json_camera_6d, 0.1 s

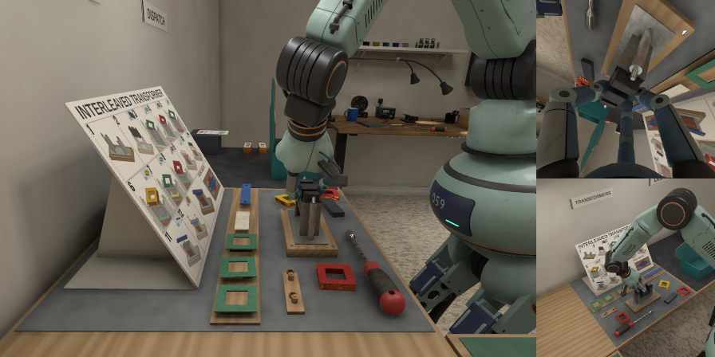R 62 22 630, 1 66 75, -100 1 1, 15, tips 0 -33 145, 5 5 146, -4 5 145. Base. Camera 311, 3 -95 -31
{"arm": {"position": [0.062, 0.022, 0.630], "rotation": [0.005, 0.751, -0.660, -1.000, 0.013, 0.008], "gripper": 0.015, "thumb": [0.000, -0.033, 0.145], "index": [0.005, 0.005, 0.146], "middle": [-0.004, 0.005, 0.145]}, "base": [0.000, 0.000, 0.000]}

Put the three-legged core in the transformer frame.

{"arm": {"position": [0.062, 0.039, 0.636], "rotation": [0.007, 0.751, -0.661, -1.000, 0.016, 0.008], "gripper": 0.030, "thumb": [0.000, -0.003, 0.131], "index": [-0.029, -0.016, 0.110], "middle": [0.029, -0.016, 0.110]}, "base": [0.000, 0.000, 0.000]}
